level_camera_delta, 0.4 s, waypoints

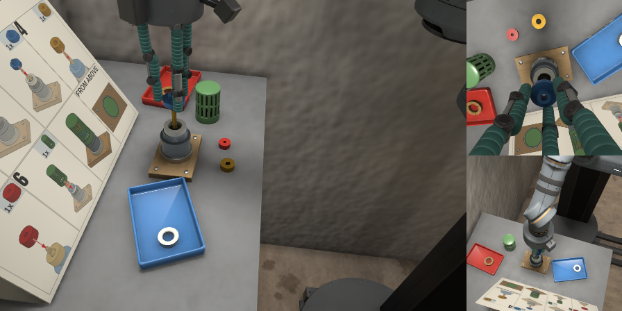R -78 337 480, 0 100 0, 41 0 -91, 35. Base. Camera 485, 5 70 71, 100 -7 0

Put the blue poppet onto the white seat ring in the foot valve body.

R500520500500500500491 B500500500
